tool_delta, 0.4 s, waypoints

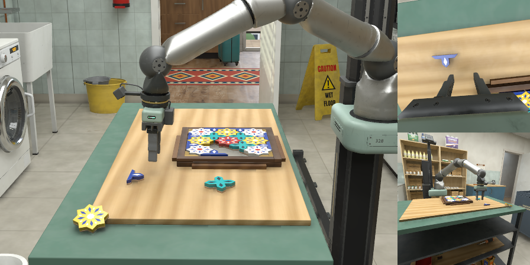R -111 462 1264, -5 100 1, 6 0 100, 46. Camera 529, 0 31 95, 100 1 0

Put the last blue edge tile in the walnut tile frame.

R529455515500503501500
